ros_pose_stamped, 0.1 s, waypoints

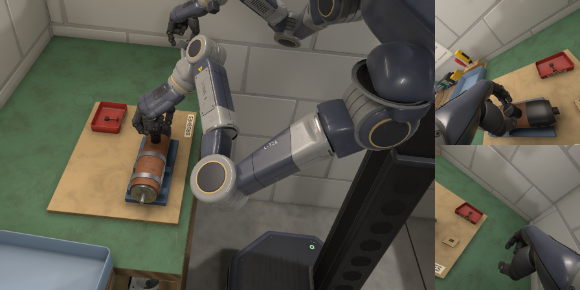R 484 -287 1054, 6 0 -100, 100 -6 6, 17, tips 15 25 124, 15 70 126, 7 44 74, -10 40 66, -21 39 59. L 504 10 991, 1 -1 -100, -93 -36 0, 32, tips 15 -23 124, 23 -70 125, 6 -70 126, -10 -41 64, -21 -39 59. Base. Camera 338 762 1685, 1 -72 -70, -99 -8 8
right_pose: {position: {x: 0.4839, y: -0.2873, z: 1.0543}, orientation: {x: 0.726, y: 0.687, z: 0.019, w: 0.021}}
right_gripper: {position: 0.0169}
right_thumb: {thumb_x: 0.0145, thumb_y: 0.0248, thumb_z: 0.1244}
right_index: {index_x: 0.0152, index_y: 0.0695, index_z: 0.1259}
right_middle: {middle_x: 0.0067, middle_y: 0.0439, middle_z: 0.0741}
right_ring: {ring_x: -0.0095, ring_y: 0.0402, ring_z: 0.0658}
right_little: {little_x: -0.0211, little_y: 0.0393, little_z: 0.0592}
left_pose: {position: {x: 0.5045, y: 0.0104, z: 0.9905}, orientation: {x: 0.825, y: -0.564, z: 0.006, w: 0.003}}
left_gripper: {position: 0.0322}
left_thumb: {thumb_x: 0.0148, thumb_y: -0.0229, thumb_z: 0.1241}
left_index: {index_x: 0.0234, index_y: -0.0699, index_z: 0.1252}
left_middle: {middle_x: 0.0063, middle_y: -0.0703, middle_z: 0.1256}
left_ring: {ring_x: -0.0098, ring_y: -0.0405, ring_z: 0.0642}
left_little: {little_x: -0.0214, little_y: -0.0387, little_z: 0.0585}
base: {forward: 0.0000, left: 0.0000, turn_left: 0.000}

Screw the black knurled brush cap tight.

right_pose: {position: {x: 0.4837, y: -0.2874, z: 1.0544}, orientation: {x: 0.729, y: 0.684, z: 0.022, w: 0.021}}
right_gripper: {position: 0.0167}
right_thumb: {thumb_x: 0.0146, thumb_y: 0.0248, thumb_z: 0.1244}
right_index: {index_x: 0.0151, index_y: 0.0694, index_z: 0.1258}
right_middle: {middle_x: 0.0067, middle_y: 0.0439, middle_z: 0.0743}
right_ring: {ring_x: -0.0096, ring_y: 0.0406, ring_z: 0.0652}
right_little: {little_x: -0.0209, little_y: 0.0393, little_z: 0.0592}
left_pose: {position: {x: 0.5041, y: 0.0108, z: 0.9898}, orientation: {x: 0.862, y: -0.507, z: -0.001, w: 0.000}}
left_gripper: {position: 0.0222}
left_thumb: {thumb_x: 0.0149, thumb_y: -0.0284, thumb_z: 0.1242}
left_index: {index_x: 0.0234, index_y: -0.0642, index_z: 0.1252}
left_middle: {middle_x: 0.0063, middle_y: -0.0662, middle_z: 0.1253}
left_ring: {ring_x: -0.0099, ring_y: -0.0405, ring_z: 0.0653}
left_little: {little_x: -0.0208, little_y: -0.0388, little_z: 0.0593}
base: {forward: 0.0005, left: 0.0000, turn_left: 0.001}
